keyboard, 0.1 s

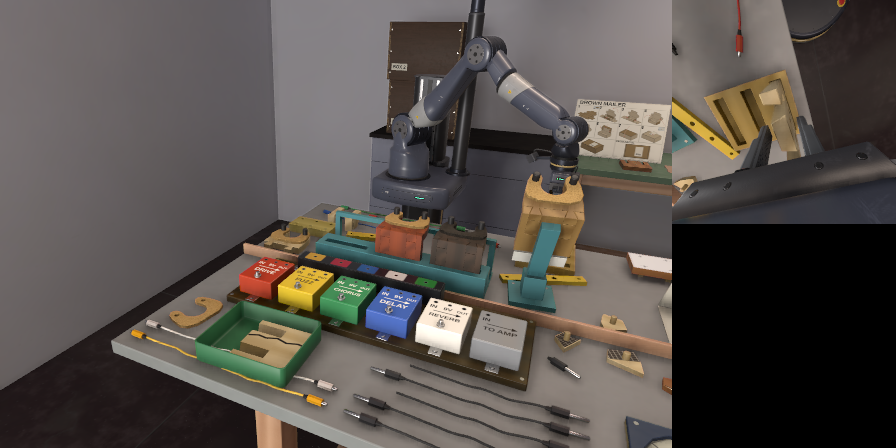R 618 454 1215, 0 100 1, 45 -1 89, 38. Base. Camera 578, 1 38 92, 100 -1 0

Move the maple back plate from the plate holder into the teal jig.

> x29
